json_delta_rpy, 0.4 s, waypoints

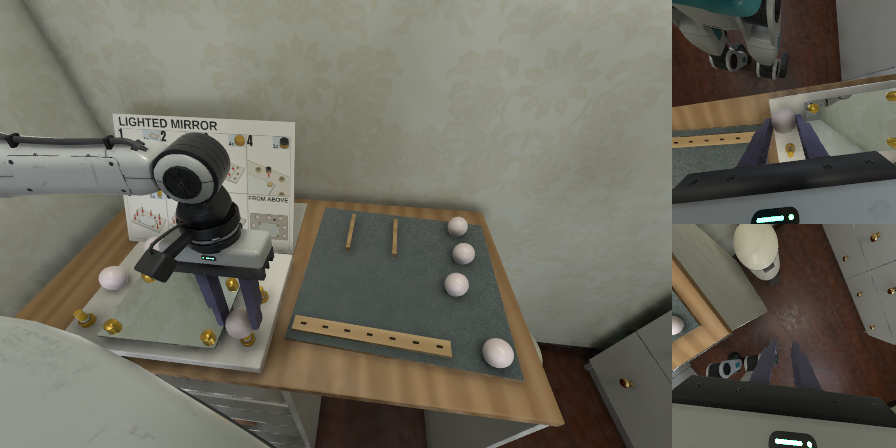R 355 -384 923, 0 0 -100, -35 -94 0, 27. L 273 270 925, -13 -5 -99, -33 94 0, 44. Base. Head 26 44. Camera 144 36 1345, 65 31 -70, 44 -90 0

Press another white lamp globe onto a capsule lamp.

{"right": {"position": {"x": 0.2, "y": 0.0, "z": 0.3}}, "left": {"position": {"x": 0.9, "y": 0.8, "z": -4.0}, "rotation": {"roll": 0.0, "pitch": -0.2, "yaw": 0.1}, "grip": 0.27}, "head": {"pan": -0.1, "tilt": 0.0}}
